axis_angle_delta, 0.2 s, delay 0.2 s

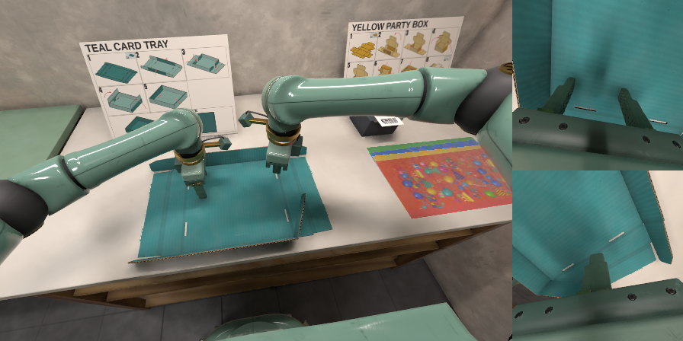R 484 -109 870, 5 -1 -100, 94 -34 4, 0. L 516 98 795, 0 0 -100, -100 0 0, 69. Base. Head -8 53. Camera 170 -11 1291, 60 -8 -80, -14 -99 0

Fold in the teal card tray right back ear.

right position: 8.6 -1.8 -0.2; rotation: 0.06 -0.39 -0.92 16.8
left position: -0.2 0.0 -0.7; rotation: -0.05 0.99 0.10 0.3; gripper: 7.0
base: 0.0 0.0 0.0
head: -0.1 0.0
